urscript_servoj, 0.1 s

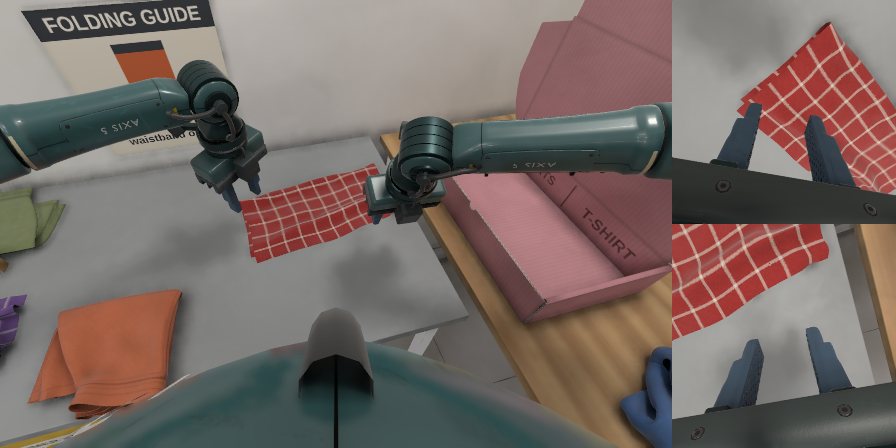R joints 89 33 -105 106 -115 68 -110, 490 -96 882, 34 5 -94, 18 -98 1, 40. L joints 81 36 -88 89 -102 84 -70, 523 165 896, 9 0 -100, 82 -56 7, 40. Torso joints 390. Base. Head 0 50. Camera 107 0 1313, 64 0 -77, 0 -100 0
servoj([1.5531, 0.5701, -1.8318, 1.8549, -2.0128, 1.1880, -1.9133]) # right
rq_move(163) # right
servoj([1.4130, 0.6229, -1.5366, 1.5548, -1.7739, 1.4595, -1.2257]) # left
rq_move(162) # left
set_torso([0.390])
set_base([0.000, 0.000, 0.0000])
set_head([0.0001, 0.8710])

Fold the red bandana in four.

servoj([1.5526, 0.5713, -1.8320, 1.8539, -2.0122, 1.1870, -1.9153]) # right
servoj([1.4128, 0.6215, -1.5367, 1.5529, -1.7739, 1.4594, -1.2262]) # left
set_base([0.002, 0.004, -0.0240])
